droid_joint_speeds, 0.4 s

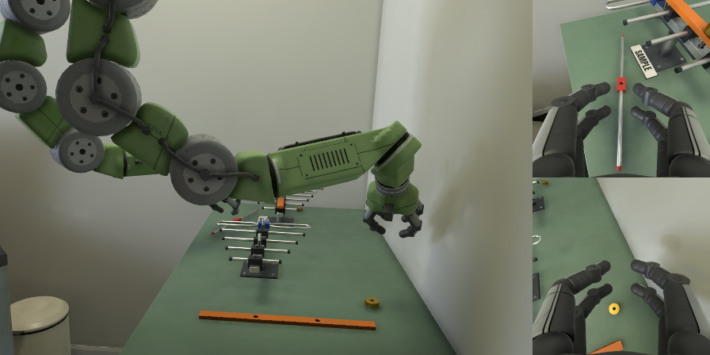R joints 30 -9 51 60 64 -90 61, 606 -333 175, 64 30 -71, 42 -91 0, 26, tips 18 -21 147, 18 21 147, -18 21 146, -18 -21 147. L joints -4 -16 44 61 -10 -58 142, 616 245 78, 66 28 -70, 39 -92 -1, 29, tips 18 22 147, 18 -23 147, -18 -22 147, -18 22 146. Torso joints 803. Base. Camera -178 -788 444, 66 72 -20, 74 -67 4

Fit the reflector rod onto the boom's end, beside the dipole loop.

[0.00, -0.01, 0.00, 0.01, 0.00, 0.00, 0.00, 0.80, 0.000, 0.000, 0.000, 0.000, 0.000, 0.000, 0.000, 0.000, 0.000, 0.000, 0.000, 0.000, 0.10, 0.32, -0.08, -0.26, 0.10, 0.02, -0.14, 0.77, 0.000, 0.000, 0.000, 0.000, 0.000, 0.000, 0.000, 0.000, 0.000, 0.000, 0.000, 0.000, 0.000, 0.000, 0.000, 0.000]
